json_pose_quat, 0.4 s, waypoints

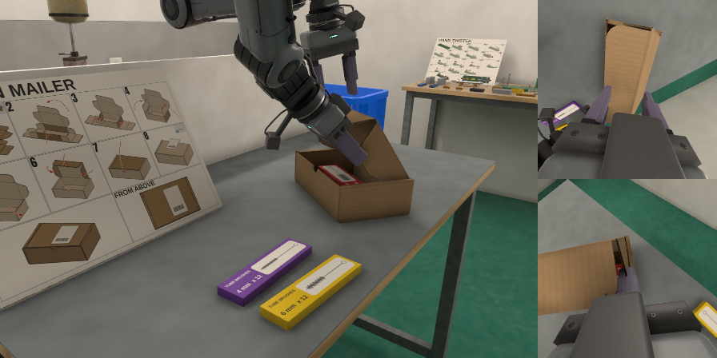R 469 -107 876, 68 16 -71, 22 -98 -1, 2. L 450 0 973, 22 5 -97, 95 20 22, 56. Base. Camera 263 -841 1099, 6 94 -34, 100 -6 1
{"right": {"position": [0.469, -0.107, 0.876], "rotation": [0.046, -0.920, -0.099, -0.377], "gripper": 0.002}, "left": {"position": [0.450, 0.000, 0.973], "rotation": [0.069, 0.627, 0.771, 0.088], "gripper": 0.056}, "base": [0.000, 0.000, 0.000]}

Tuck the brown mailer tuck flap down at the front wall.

{"right": {"position": [0.470, -0.107, 0.876], "rotation": [0.048, -0.920, -0.099, -0.375], "gripper": 0.000}, "left": {"position": [0.458, 0.000, 0.948], "rotation": [0.068, 0.621, 0.776, 0.083]}}
